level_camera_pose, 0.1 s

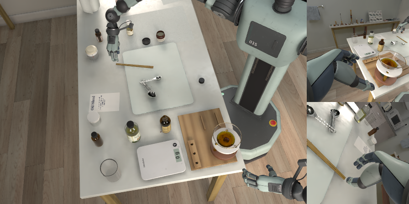R -262 1119 950, -1 100 0, -16 0 -99, 34, tips 12 16 104, 20 63 105, 5 62 105, -8 34 55. L 289 998 308, -14 68 72, 98 0 19, 72, tips 13 3 105, 18 -82 105, 3 -82 106, -10 -82 102. Base. Camera 1196, -6 86 51, 100 7 0
R434780487499600500484500401034t500500500i500500500m500500500r500500500 L572750327486568572598500519072t500500500i500500500m500500500r500500500 B500500500

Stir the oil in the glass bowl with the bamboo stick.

Rt500501500m500499500 Lt500501499
